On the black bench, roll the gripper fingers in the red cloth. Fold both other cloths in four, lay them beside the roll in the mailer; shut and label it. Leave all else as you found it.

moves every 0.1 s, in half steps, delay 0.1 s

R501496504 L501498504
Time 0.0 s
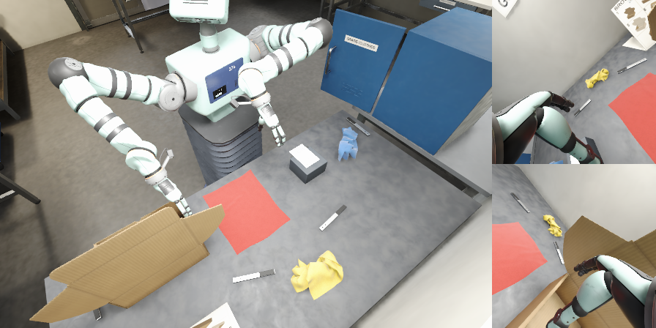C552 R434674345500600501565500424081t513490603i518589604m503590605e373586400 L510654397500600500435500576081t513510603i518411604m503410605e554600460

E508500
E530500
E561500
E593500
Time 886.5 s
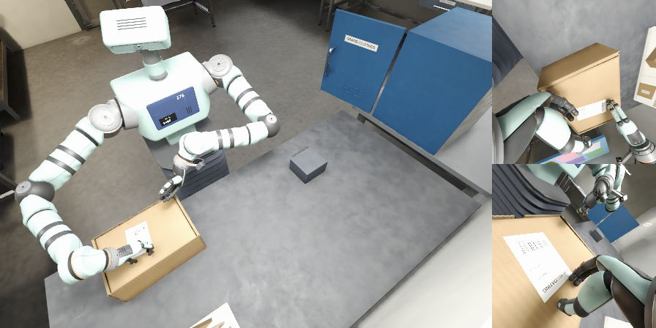C552 R400696311500600500577499563033t513516604i518562605m504562605e332645344 L418674354443497418518402491039t513487604i518435605m504435605e509661418

hold
L502496504
hold
hold
hold
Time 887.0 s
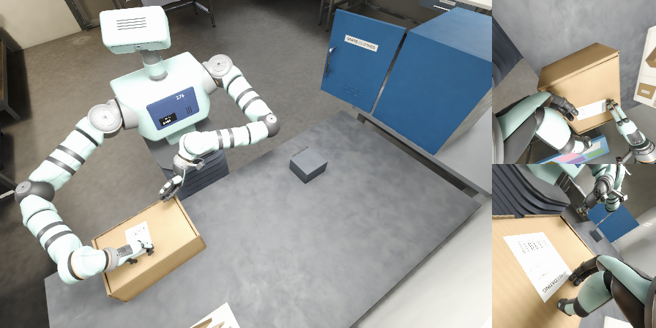C552 R400696311500600500577499563033t513516604i518562605m504562605e332645344 L418673354443497418518402491040t513487604i518435605m504435605e510661418

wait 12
Rm499499499
hold
hold
Rm500501500
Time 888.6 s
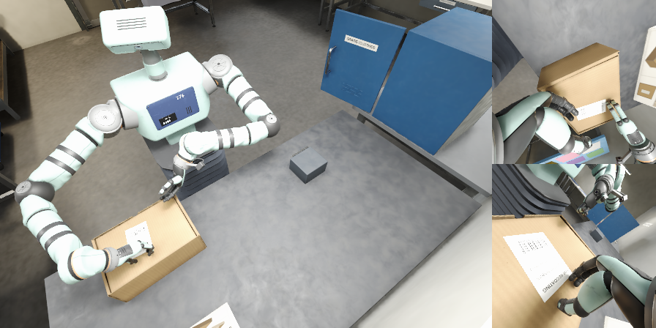C552 R400696311500600501577499563033t513516604i518562605m503562605e332645344 L418673354443497418518402491040t513487604i518435605m504435605e510661418

Rm501501501
hold
R500494502500502500500t500496500i500503500m501504500
R500486502500510500500i500504500m500503500
R499480508498516500500t500497500m500503500
R494484519498520500500
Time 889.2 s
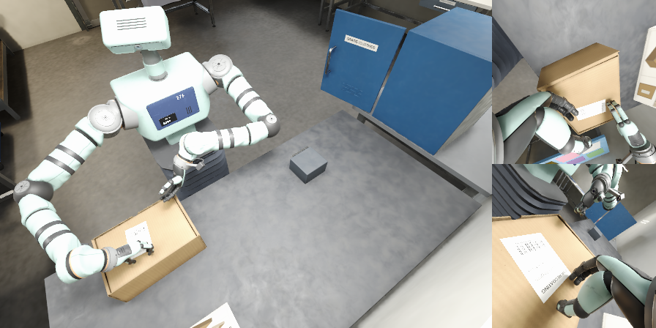C552 R400694312500600500581500558039t512513604i518565605m504565605e330644345 L418673354443497418518402491040t513487604i518435605m504435605e510661418

R489492529500522500500
R486500531500520500500
R487506525500514500500
R494510515502508500500
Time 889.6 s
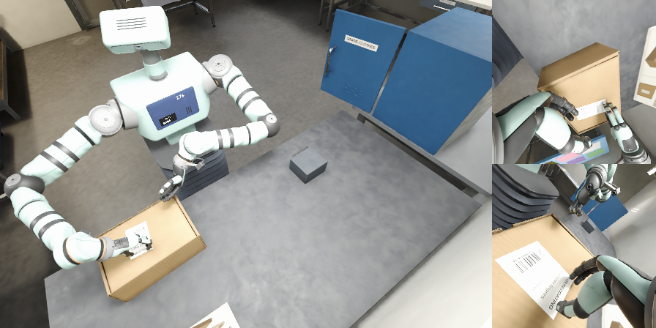C552 R397695317500600499589500546040t512513604i518566605m504566605e322642350 L417673354443497418518402491040t513487604i518435605m504435605e510661418

R499510506
R502508502500500500500
R502504502
hold
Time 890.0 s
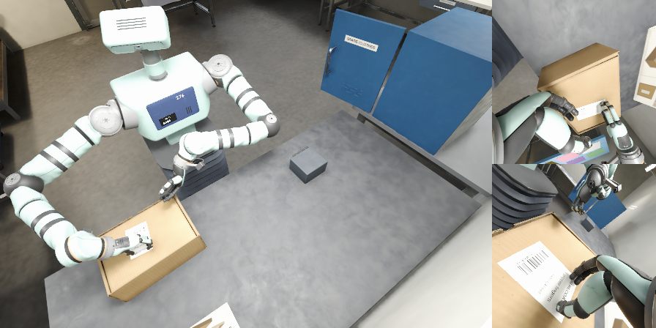C552 R397697317500600500590500545039t512513604i518566605m504565605e322643350 L418673354443497418518402491040t513487604i518435605m504435605e510661418

hold
hold
R500492502i500499500
R500484504
R496482514
